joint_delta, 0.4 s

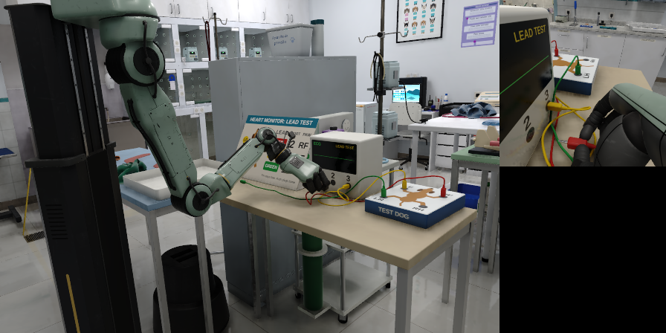R joints -48 12 106 -42 -92 98, 562 312 42, 42 31 -85, 62 -78 2, 1, tips 23 41 129, 25 68 131, 8 54 76, -13 51 68. Torso joints 634. Base. Camera 447 -919 436, -10 97 -24, 99 9 -6

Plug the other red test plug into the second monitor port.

R499509488496497508499t502520489i504481487m500500500r500500500 B500500500
